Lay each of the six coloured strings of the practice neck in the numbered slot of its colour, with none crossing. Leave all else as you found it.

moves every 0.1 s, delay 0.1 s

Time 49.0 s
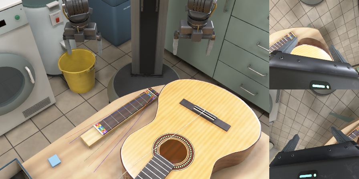C547 R451673458500600500600500497110e463630530 L553663447500600500600500497110e571627520

hold
B502500504
B509500516
B518501532
R502501497 L502501498 B527501548
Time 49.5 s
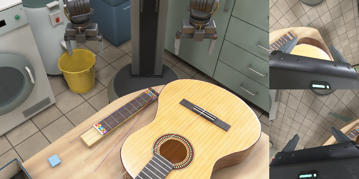C547 R454673455500600499600500500110e464630528 L556663446500600499600500500110e572627519

B533502559
L503502498 B538502569
B541503574
R501499501 B542503575
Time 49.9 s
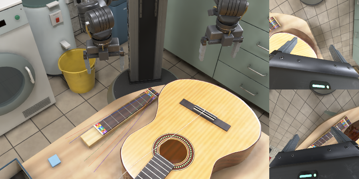C547 R473673433500600500599500515110e473630507 L576663441500600500599500515110e581627516

B541503573
B537502566
B531502556
L499499501 B524501543
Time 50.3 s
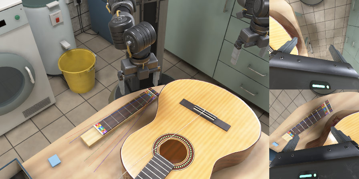C547 R508673409500600500593500536110e488630483 L607664439500600500593500536110e592627514

R498499502 B515501527
R497499503 L497498502 B507501511
R496499502 L497498501
hold
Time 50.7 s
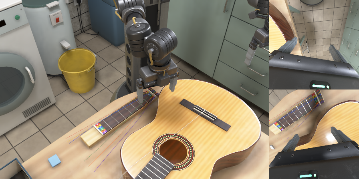C547 R519673403500600500590500543110e497630473 L615664440500600500590500543110e597627513

hold
hold
R500500499500501500494 B500500500
R493500498500505500500
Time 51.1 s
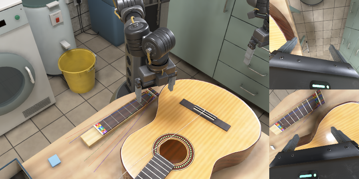C547 R518673403500600500591500543110e496630473 L615663440500600500591500542110e597627513

R485499496500511500480
R473499492500519500500
R465498488500526500483
R458498486500532500500
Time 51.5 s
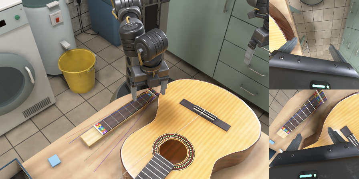C547 R511673401500600500597500525083e495630473 L615663440500600500591500542110e597627513

R455498485500535500480
R453498485500536500500
R452498484500537500480
R452498484500537500500
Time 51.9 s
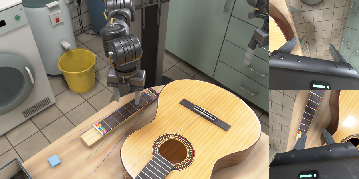C547 R493672395500600500597500476049e488631470 L615663440500600500591500542110e597627513

R452499484500536501480
R452498484500532501500
R453498484500527501491
R452498484500520500500
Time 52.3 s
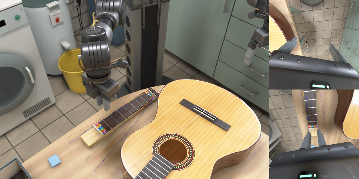C547 R476672389500600500578500438022e480630465 L615663440500600500591500542110e597627513

R452499484500514500500
R458499486
R464499488499502501500
R474500491
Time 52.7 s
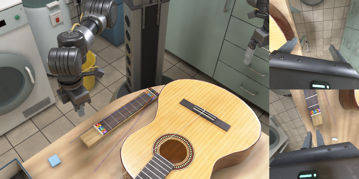C547 R455671382501600501563500422016e472627457 L615663439500600500591500542110e597627513

R483500494
R492499497
R497499499500500500500
hold
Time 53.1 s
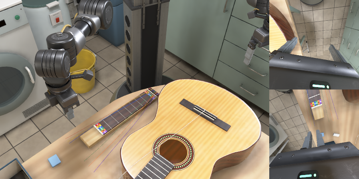C547 R449671380500600500563500422016e468626454 L615663440500600500591500542110e597627513

hold
hold
R500504501e501504499 L500504500e500504500
R500511501e502511499 L500511500e500511500
R501519500e501519500 L500519500e500519500
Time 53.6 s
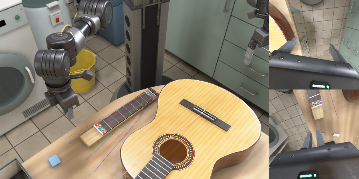C547 R449671380500600500563500422016e468626454 L615664439500600500591500542110e597628513

R501525500e499523501 L500525500e500523501
R500528500e499523501 L500528500e500523501
R500526500e499522500 L500526500e500523501
R500523500e500522500 L500524501e500522501
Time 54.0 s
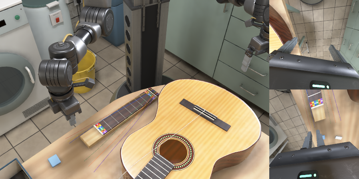C547 R449681380500600500563500422016e468634454 L615673439500600500591500542110e597636513

R500521500e500522500 L500521500e500522500
R500522501e500522500 L500521500e500522500
R500521500e500522500 L500520500e500522500
R500521500e500522500 L500521500e500522500
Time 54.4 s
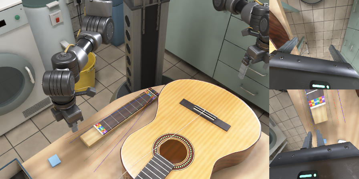C547 R449690380500600500563500422016e468643454 L615682439500600500591500542110e597645513

R500519500e500522499 L500520500e500522500
R500515501e502522499 L500516500e499521498
R500507500e501513499 Le499513499
hold
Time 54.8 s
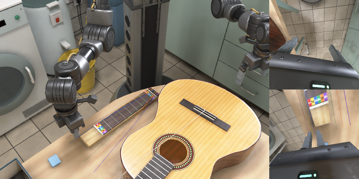C547 R449698380500600500563500422016e468652454 L615690439500600500591500542110e597654513

hold
R500501501 L500501501
hold
hold
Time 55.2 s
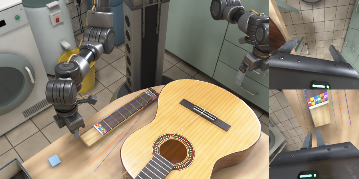C547 R449698380500600500563500422016e468653454 L615691440500600500591500542110e597655513

R499505500500501500493
R498509499500502500500
R498514499500502500500
R499515499
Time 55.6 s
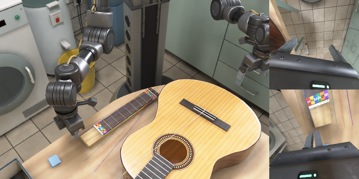C547 R449700380500600500562500421008e467653454 L615691440500600500591500542110e597655513

R500514500
R501510500
R500506500
R500504501
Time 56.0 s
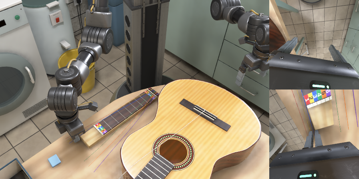C547 R449706379500600500561500421008e466653455 L615691440500600500591500542110e597655513

R500503500
hold
R500500500
hold
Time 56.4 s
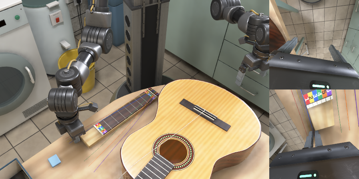C547 R448707379500600500561500421008e466653455 L615691440500600500591500542110e597655513

R500500500500501500492
hold
R500500500500500500500
hold
hold
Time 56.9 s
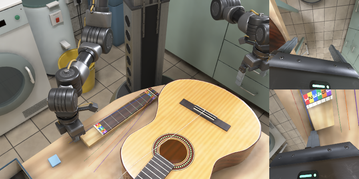C547 R448707379500600500561500421000e466653455 L615691440500600500591500542110e597655513

hold
R500494500
R500487500
R501478497500499500500
R504476494500498500500
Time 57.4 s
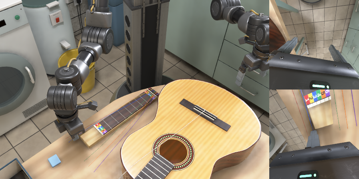C547 R448704379500600500561500421000e466653455 L615691440500600500591500542110e597655513

R509483487500495500500
R513495484500493500500
R511505486500494500500
R506510493500497500500
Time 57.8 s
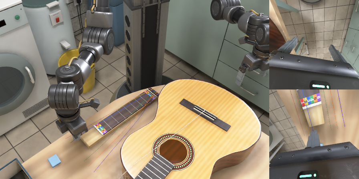C547 R452698374500600500566500425000e468651450 L615691440500600500591500542110e597655513

R502512498500499500500
R500511499
R501508499
R501504498
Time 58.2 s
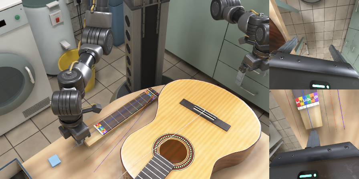C547 R453703373500600500568500426000e467650449 L615691440500600500591500542110e597655513

hold
hold
R500499500
hold
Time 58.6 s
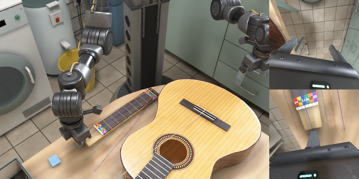C547 R454704373500600500568500426000e467650449 L615691440500600500591500542110e597655513

hold
R499500501
R499500501500500500510
R499500501500500500507
hold
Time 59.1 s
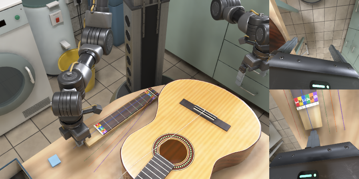C547 R453703373500600500568500426002e467650449 L615691440500600500591500542110e597655513

hold
hold
hold
R500490500
R499482501500500500505
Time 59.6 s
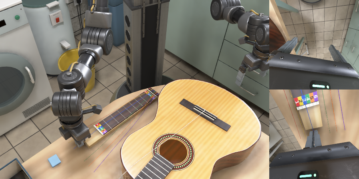C547 R453703373500600500568500426004e467650449 L615691440500600500591500542110e597655513

R496483505500501500500
R493491511500502500500
R489501516500504500500
R487508518500504500500
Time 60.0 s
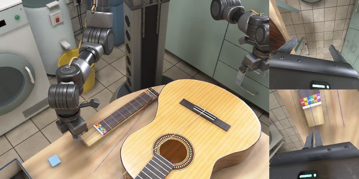C547 R451698375500600500566500425008e468651450 L615691440500600500591500542110e597655513

R490511514500503500500
R494510508
R498506503500501500500
hold
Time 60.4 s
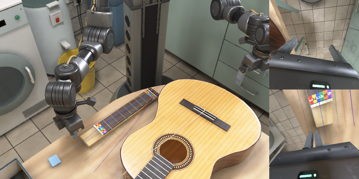C547 R448701380500600500564500423008e467653455 L615691440500600500591500542110e597655513

hold
hold
R500505501
R500510500
R500512500501499500500
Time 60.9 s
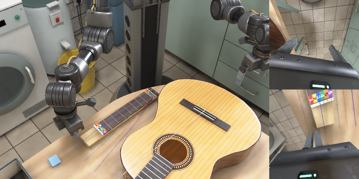C547 R448703381500600500563500422008e467653455 L615691440500600500591500542110e597655513

R499510500
R500508500
R500505500
R500503500
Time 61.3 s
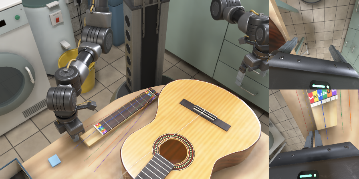C547 R447707380500600501564500423008e466653455 L615691440500600500591500542110e597655513

hold
R500502500
R500502500500500500497
hold
hold
